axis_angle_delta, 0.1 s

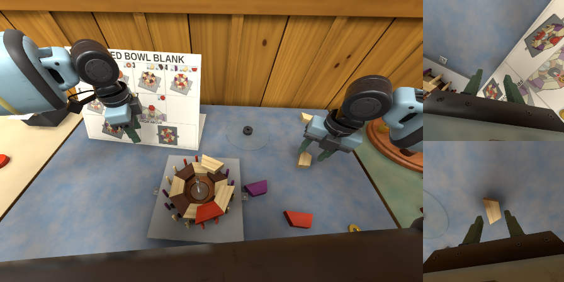R 439 -333 57, 1 0 -100, -55 -84 -1, 47. L 526 205 102, 0 1 -100, 98 19 0, 47. Base. Head -4 53. Camera 207 -5 455, 60 -4 -80, -7 -100 0

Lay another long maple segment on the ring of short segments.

right position: -0.2 0.0 -1.8; rotation: -1.00 0.07 0.00 0.5
head: 0.1 -0.1
